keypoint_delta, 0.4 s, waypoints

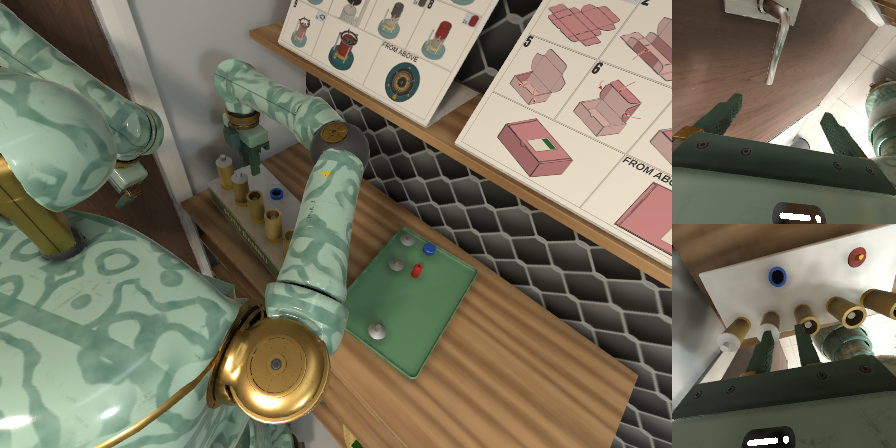R -162 558 640, 0 100 0, 66 0 -75, 30. L -421 490 502, -63 74 24, 60 65 -47, 110. Base. Camera 772, 6 76 64, 100 -8 0

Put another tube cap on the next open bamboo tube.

R630551446496501495504501503 L501500500499500500499500500 B500500500
